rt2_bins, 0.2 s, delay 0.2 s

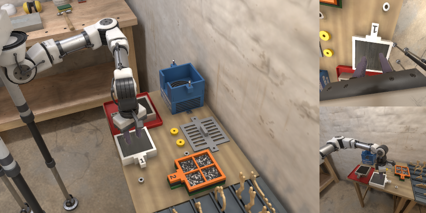R 618 -219 85, 0 0 -100, -84 -55 0, 36. Base. Camera 653 -978 865, 7 76 -65, 99 -14 -6

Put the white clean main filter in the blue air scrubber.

0 133 112 120 127 128 113 171 128 128 128
